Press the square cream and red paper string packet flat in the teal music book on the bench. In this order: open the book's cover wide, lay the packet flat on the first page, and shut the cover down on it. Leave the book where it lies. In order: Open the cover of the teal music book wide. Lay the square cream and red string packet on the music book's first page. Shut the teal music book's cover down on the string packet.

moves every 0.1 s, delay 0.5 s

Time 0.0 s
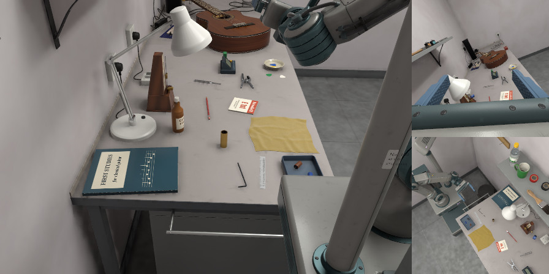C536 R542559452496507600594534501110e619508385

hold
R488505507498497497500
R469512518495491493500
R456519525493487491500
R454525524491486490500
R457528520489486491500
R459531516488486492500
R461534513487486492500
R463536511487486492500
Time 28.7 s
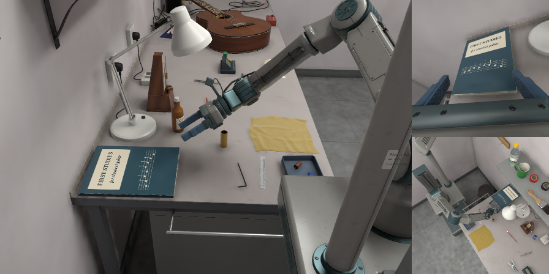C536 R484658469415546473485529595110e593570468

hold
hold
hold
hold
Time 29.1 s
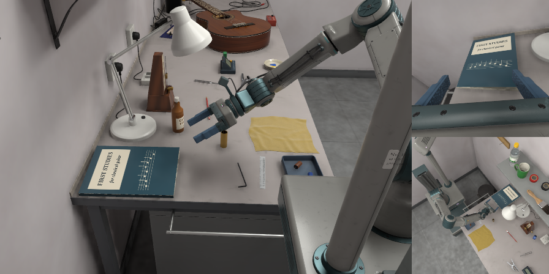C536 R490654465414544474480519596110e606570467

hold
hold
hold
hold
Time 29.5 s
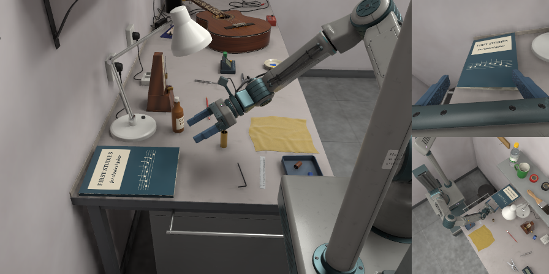C536 R490654465414544474480519596110e605569467

hold
hold
hold
hold
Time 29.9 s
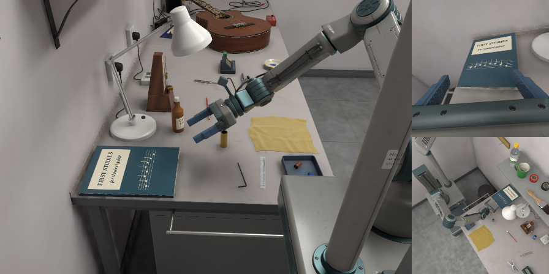C536 R490654465414544474480519596110e605569467

hold
hold
hold
hold
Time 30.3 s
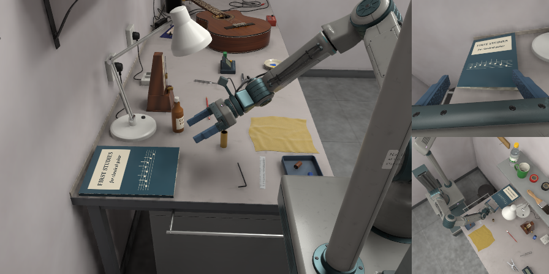C536 R490654465414544474480519596110e605569467

done
